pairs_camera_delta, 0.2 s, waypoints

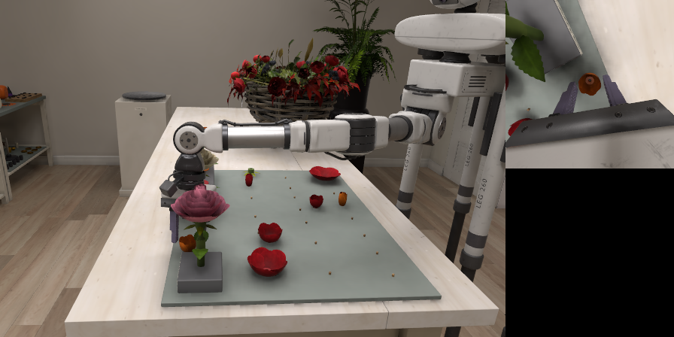R -144 154 859, -6 98 20, -99 -8 11, 48. Base. Camera 1381, 4 -94 -33

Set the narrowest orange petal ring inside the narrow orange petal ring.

position x=+0 y=+0 z=+0 grip=-11
